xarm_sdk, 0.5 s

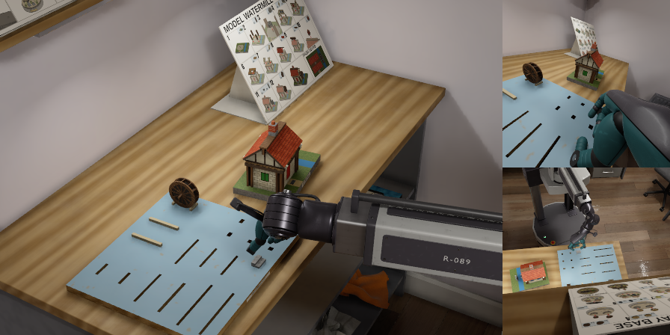R 645 -141 919, 42 -7 -91, -15 -99 1, 19, tips 17 21 105, 17 75 105, 6 37 87, -9 31 79, -18 32 71. Base. Camera 345 1084 1954, 20 -80 -56, -97 -24 -2
arm.set_servo_cartesian([645.5, -140.7, 919.1, 179.3, -24.9, -8.4])
arm.set_gripper_position(177)
arm.move_thumb(16.9, 21.2, 104.8)
arm.move_index(16.9, 74.6, 105.3)
arm.move_middle(6.4, 36.6, 86.6)
arm.move_ring(-8.6, 31.2, 78.5)
arm.move_little(-18.3, 31.8, 70.7)
base.move(0.0, 0.0, 0.0)

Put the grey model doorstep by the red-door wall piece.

arm.set_servo_cartesian([648.1, -124.8, 885.3, 180.2, -25.0, -12.4])
arm.set_gripper_position(175)
arm.move_thumb(16.8, 21.4, 104.8)
arm.move_index(17.0, 74.5, 105.3)
arm.move_middle(6.2, 36.5, 86.2)
arm.move_ring(-8.7, 31.0, 78.4)
arm.move_little(-17.8, 32.1, 71.2)
